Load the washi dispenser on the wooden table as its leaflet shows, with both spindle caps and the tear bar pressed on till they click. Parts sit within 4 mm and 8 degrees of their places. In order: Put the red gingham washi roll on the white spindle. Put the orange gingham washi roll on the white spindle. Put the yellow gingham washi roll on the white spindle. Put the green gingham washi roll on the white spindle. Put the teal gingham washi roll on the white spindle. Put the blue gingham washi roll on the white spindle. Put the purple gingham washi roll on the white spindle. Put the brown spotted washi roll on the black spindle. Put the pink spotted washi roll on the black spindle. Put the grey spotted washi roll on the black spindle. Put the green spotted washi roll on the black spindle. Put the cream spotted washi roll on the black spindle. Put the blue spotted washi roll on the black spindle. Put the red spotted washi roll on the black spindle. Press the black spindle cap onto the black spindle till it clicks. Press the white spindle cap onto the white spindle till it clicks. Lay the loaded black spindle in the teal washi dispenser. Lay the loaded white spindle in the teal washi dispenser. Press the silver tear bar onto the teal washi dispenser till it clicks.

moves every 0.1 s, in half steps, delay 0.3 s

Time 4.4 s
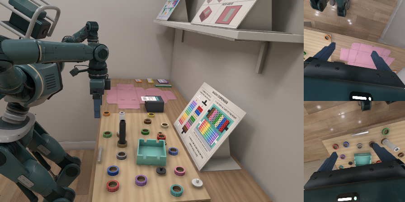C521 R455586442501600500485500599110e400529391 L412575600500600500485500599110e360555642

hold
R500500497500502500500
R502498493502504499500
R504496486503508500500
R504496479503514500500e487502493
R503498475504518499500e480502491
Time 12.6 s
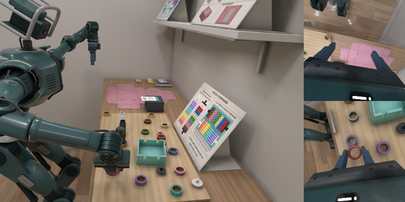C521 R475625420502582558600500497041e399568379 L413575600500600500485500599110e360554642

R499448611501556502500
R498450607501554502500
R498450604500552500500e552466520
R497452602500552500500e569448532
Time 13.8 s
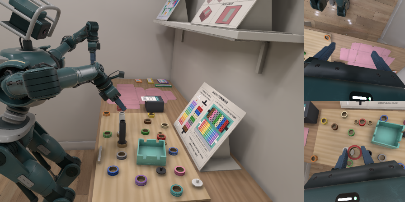C521 R473601491553581524542499409041e433546406 L413575600500600500485500599110e360554642

hold
R500500500
hold
hold
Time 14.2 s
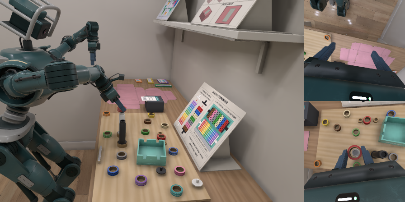C521 R473605497553581524540501408041e436546410 L413575600500600500485500599110e360554642

hold
R500510500
R503524500
R501534502
R500542500
R497560500
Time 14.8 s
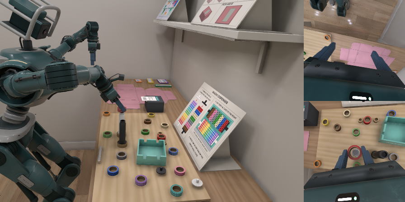C521 R473607497553581524540501408041e436547411 L413575600500600500485500599110e360554642

R497576500e517534515
R500582500
R500578500500500500500
R499564498
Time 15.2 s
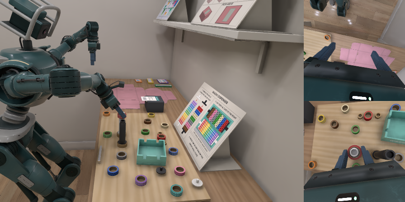C521 R473618497553581524540500408041e439554412 L413575600500600500485500599110e360554642

R499542498500500500514
R497520500500500500513
R498506501
hold
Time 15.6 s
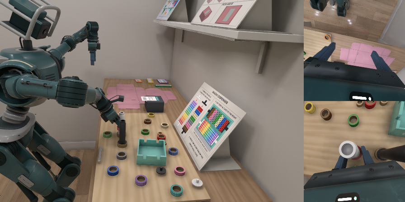C521 R474633497553581523540500408042e442562414 L413575600500600500485500599110e360554642

hold
hold
R481488492e495486497
R458476492500500500506
R434468514500494500500
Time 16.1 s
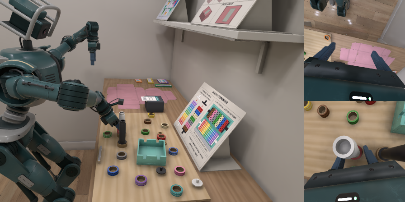C521 R473635497553581523540500408054e442563414 L413575600500600500485500599110e360554642

R424470545500488500500
R434484581500478500500e534492572
R454500606498470501500e540494596
R465508617498466501500e537500601
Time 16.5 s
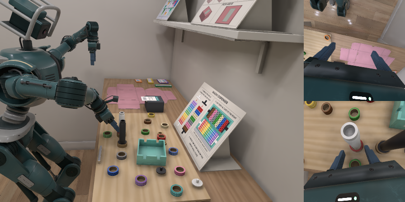C521 R463630499553581525543500410060e443559416 L413575600500600500485500599110e360554642

R465508620500462500500e529506597
R465508620502462499500e520506596
R466510619503464500500e512508593
R470508610503472500500e503508594
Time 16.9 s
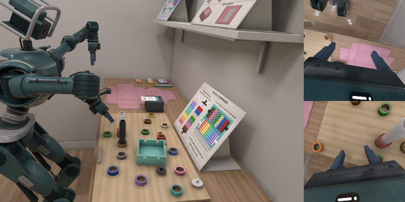C521 R453629522546581536562500421060e450559438 L413575600500600500485500599110e360554642

R472506599500480500500
R480504575500488500500
R487504548
R495502522
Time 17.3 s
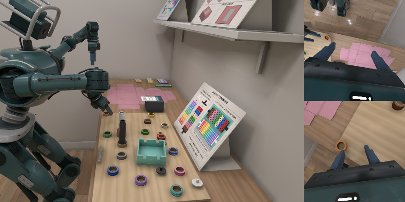C521 R445631547536581546578500438060e452561458 L413575600500600500485500599110e360554642

hold
hold
hold
hold
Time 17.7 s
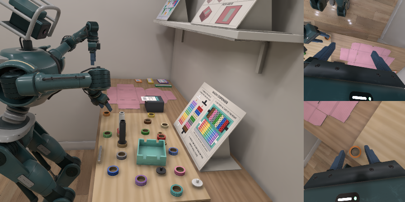C521 R443632556534581547580500441060e451562464 L413575600500600500485500599110e360554642

R501516504
R502532506500500500494
R501538504
R500532500e499516508
R500518500
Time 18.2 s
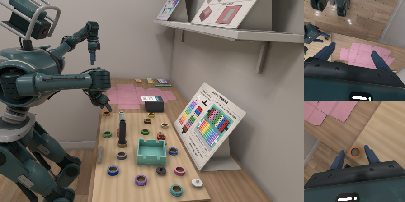C521 R443635556534581547580500441055e451565465 L413575600500600500485500599110e360554642

R500506500
hold
R500500500500500500479
hold
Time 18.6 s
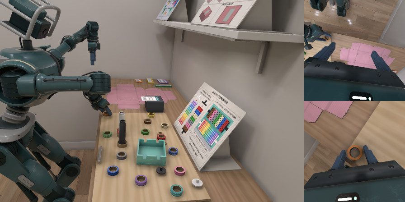C521 R443640556535581547580500441054e451567466 L413575600500600500485500599110e360554642

hold
hold
hold
hold
